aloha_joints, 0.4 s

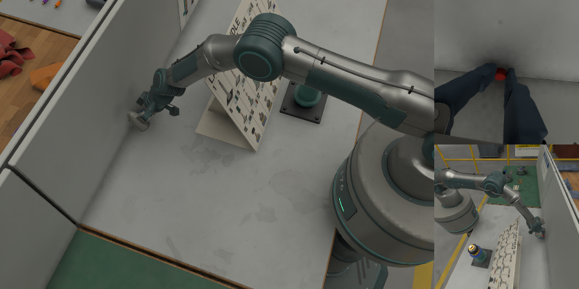R joints 26 82 61 54 17 -53, 754 -286 18, 50 2 -87, 32 92 20, 21. Torso joints 344. Base. Camera 488 360 1116, 0 -46 -89, -100 -2 1
[0.450, 1.427, 1.067, 0.941, 0.290, -0.929, 0.23, 0.344, 0.000, 0.000, 0.000]

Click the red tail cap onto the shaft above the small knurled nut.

[0.442, 1.425, 1.076, 0.956, 0.283, -0.937, 0.19, 0.344, 0.000, 0.000, 0.000]
